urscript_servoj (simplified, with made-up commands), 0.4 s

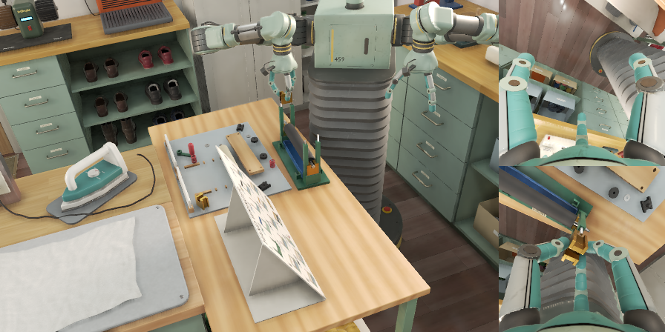R joints 102 52 -76 138 -111 124 18, 320 -214 1106, 2 1 -100, -88 -47 -2, 21, tips 0 -30 147, 12 5 146, -12 5 146. L joints 109 47 -81 117 -115 130 -62, 400 210 1154, 0 0 -100, 0 -100 0, 142, tips 0 82 147, 71 -41 147, -71 -41 147. Torso joints 400. Base. Camera 1751 65 1875, -77 -23 -59, -23 97 -9
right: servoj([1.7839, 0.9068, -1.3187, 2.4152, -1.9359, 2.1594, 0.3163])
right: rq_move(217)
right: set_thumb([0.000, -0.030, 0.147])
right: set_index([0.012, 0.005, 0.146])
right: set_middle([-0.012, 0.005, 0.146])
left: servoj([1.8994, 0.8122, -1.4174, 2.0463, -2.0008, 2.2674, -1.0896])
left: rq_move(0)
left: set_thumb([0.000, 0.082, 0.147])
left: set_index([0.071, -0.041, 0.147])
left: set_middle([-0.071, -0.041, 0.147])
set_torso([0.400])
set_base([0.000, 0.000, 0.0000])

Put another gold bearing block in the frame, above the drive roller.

right: servoj([1.6801, 0.9220, -1.3679, 2.4668, -2.0311, 2.0899, 0.3645])
right: rq_move(243)
right: set_thumb([0.000, -0.020, 0.143])
right: set_index([0.007, -0.002, 0.142])
right: set_middle([-0.007, -0.002, 0.142])
set_base([0.000, 0.000, 0.0004])
